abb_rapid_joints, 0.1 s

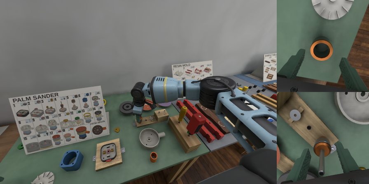R joints 109 25 -105 80 91 -75 -5, 557 -143 68, 1 -2 -100, -87 50 -1, 50. L joints 119 86 -115 115 -96 76 -60, 370 459 79, -1 0 -100, -100 0 1, 69. Torso joints 456. Base. Head -16 36. Camera 168 -24 566, 77 -22 -59, -28 -96 0
T_ROB_R: MoveAbsJ [108.9,24.8,-104.7,79.7,90.6,-75.1,-5.0], vmax, fine, tool0;
T_ROB_R: g_MoveTo 50.0;
T_ROB_L: MoveAbsJ [119.3,85.5,-114.8,115.0,-96.2,75.8,-60.1], vmax, fine, tool0;
T_ROB_L: g_MoveTo 68.8;
Set_torso [455.7];
Set_base [0.0,0.0,0.0];
Set_head [-16.0,36.5];

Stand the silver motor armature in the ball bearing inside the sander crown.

T_ROB_R: MoveAbsJ [107.4,24.4,-105.0,79.1,89.5,-74.0,-5.0], vmax, fine, tool0;
T_ROB_R: g_MoveTo 20.0;
Set_base [0.0,0.1,0.0];
